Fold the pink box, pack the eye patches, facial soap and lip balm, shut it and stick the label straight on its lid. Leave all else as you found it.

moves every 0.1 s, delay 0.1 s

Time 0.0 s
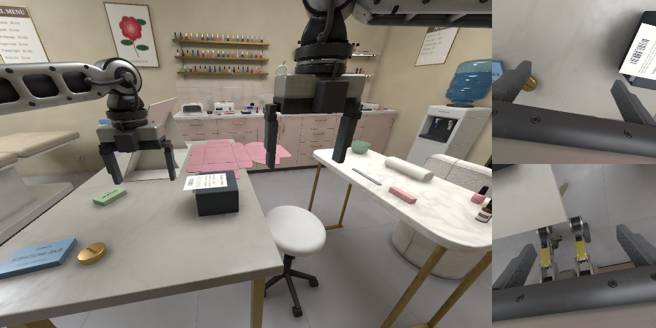C525 R525533318500600500599500515110e588490284 L441554341500600500599500514110e405510279 E491525

hold
R500498500 L500498500
R500493500e500493500 L500493500e500493500
R500487500e500486500 L500487500e500486500
R500481500e500481500 L500481500e500481500
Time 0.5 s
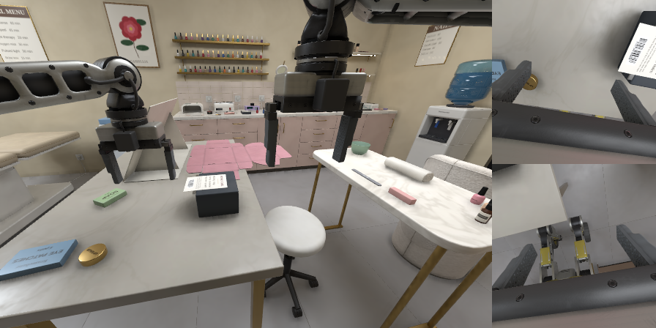C525 R525532317500600500599500515110e588491284 L441554341500600500599500514110e405511279 E491525

R500477500e499479500 L500477500e501479500
R500475500e499479500 L500475500e501478500
R500478500e500480500 L500477500e500479500
R500480500e500480500 L500480500e500480500
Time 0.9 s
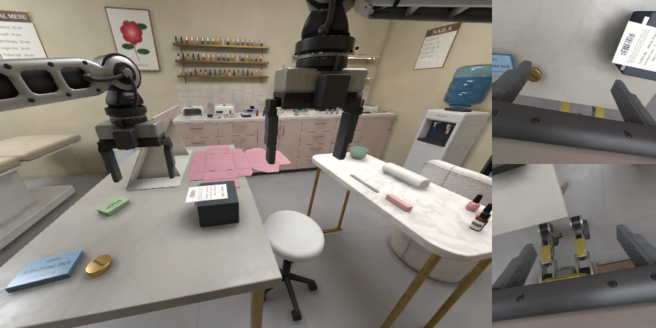C525 R525531318500600500599500515110e587491284 L441553341500600500599500514110e406511279 E491525

R500481500e500480500 L500481500e500480500
R500480500e500480500 L500480500e500480500
R500480500e500480500 L500480500e500480500
R500481500e500480500 L500481500e500480500
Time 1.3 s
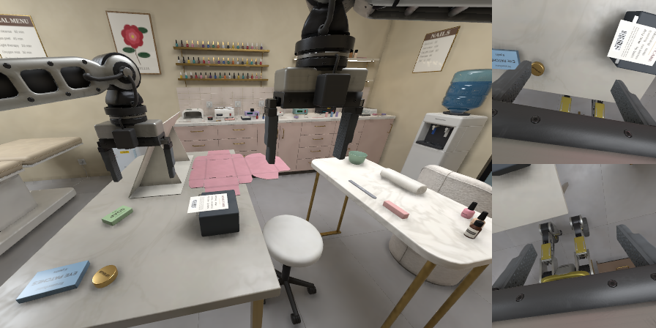C525 R525531318500600500599500515110e587491284 L441552341500600500599500514110e406511279 E491525

R500480500e500480500 L500480500e500480500
R500481500e500480500 L500480500e500481500
R500481500e500480500 L500481500e500481500
R500480500e500480500 L500481500e500480500
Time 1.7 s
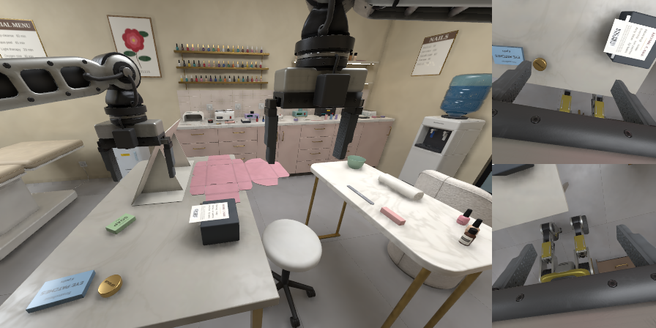C525 R525531318500600500599500515110e587491284 L441552341500600500599500514110e406511279 E491525

R500481500e501480500 L500482500e500480500
R500486500e502481501 L500486500e498482500
R500493500e502489501 L500493500e498489500
hold
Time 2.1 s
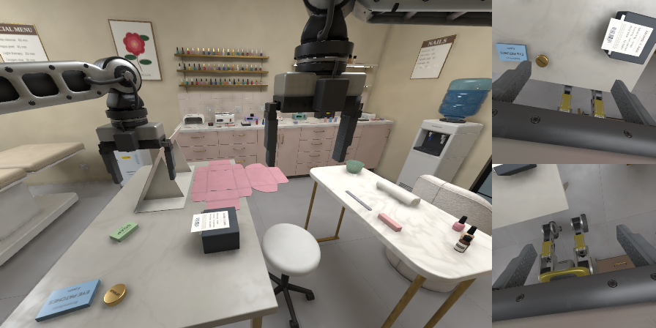C525 R525532318500600500599500515110e588491284 L441554341500600500599500514110e405511279 E491525

hold
L500499500
hold
hold
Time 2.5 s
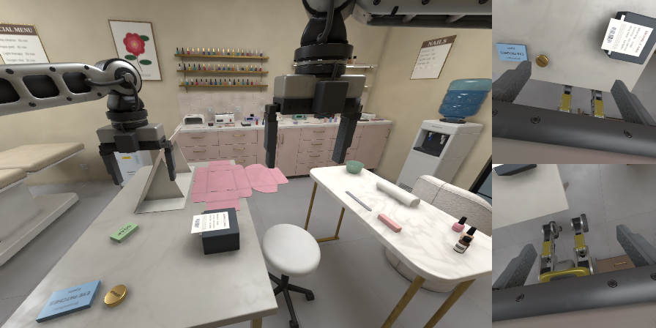C525 R525533318500600500599500515110e588490284 L441555341500600500599500514110e405510279 E491525

E503509
E511532
E522561
E530581
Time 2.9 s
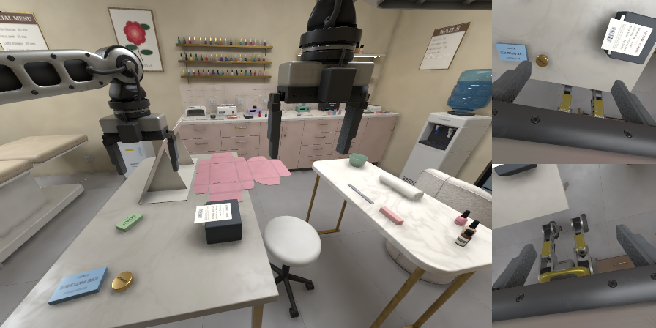C530 R527531317500600500599500512110e589489282 L444553342500600500599500512110e407509282 E493529

E530582
E522560
hold
hold
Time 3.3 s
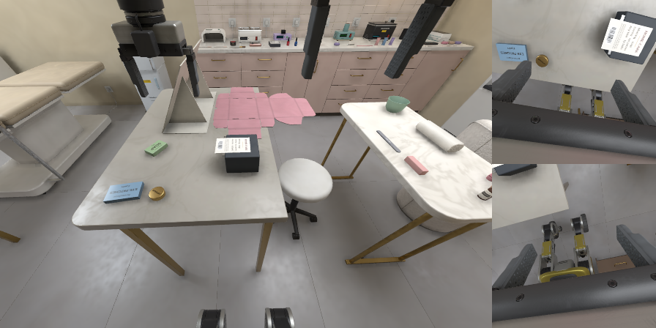C548 R537525315500600500600500501110e594483274 L457547350500600500600500501110e413503293 E499547

hold
hold
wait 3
B498500504
B495500514
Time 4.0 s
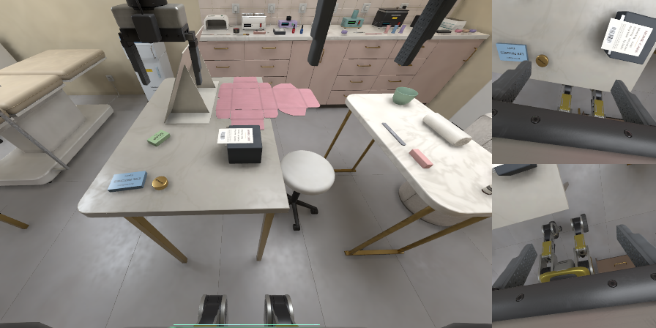C549 R538524315500600500600500500110e595482273 L458546350500600500600500500110e414502295 E500549

B490500527
L498499499 B486499540
B482499550
R499500500 B478499559
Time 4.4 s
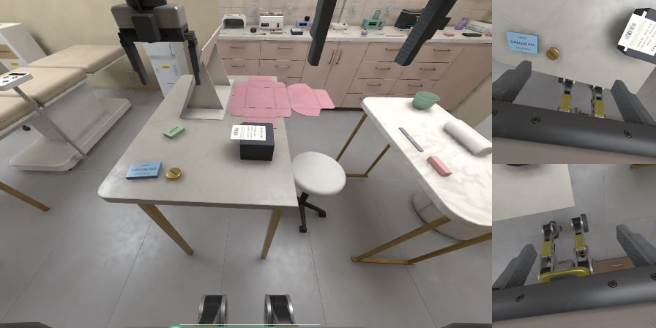C549 R538524315500600500600500500110e596482272 L458546350500600500600500500110e415502297 E500549

B475499566
L499500499 B474498572
B473498574
B473498575
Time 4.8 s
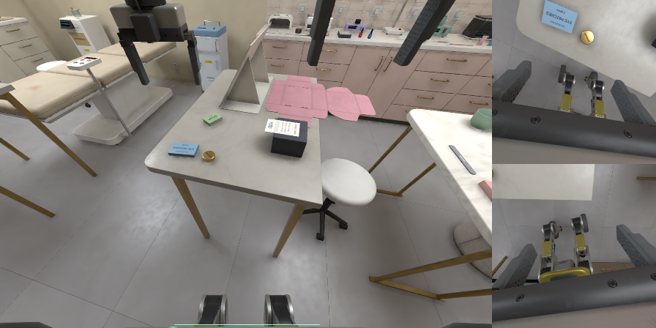C549 R538524315500600500600500500110e596482272 L458546350500600500600500500110e416502298 E500549

B474498573
B475498569
B477499562
B480499554
